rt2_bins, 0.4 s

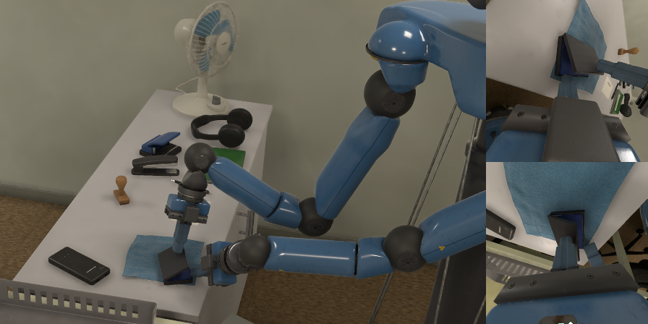R 447 -493 64, 34 9 -93, -84 48 -26, 0. L 439 -427 22, 5 -75 -66, -45 -61 65, 0. Camera 1377 562 1068, -64 -60 -48, -71 70 7

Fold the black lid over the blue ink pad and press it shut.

0 121 132 110 128 128 128 255 128 128 128 127 125 125 254
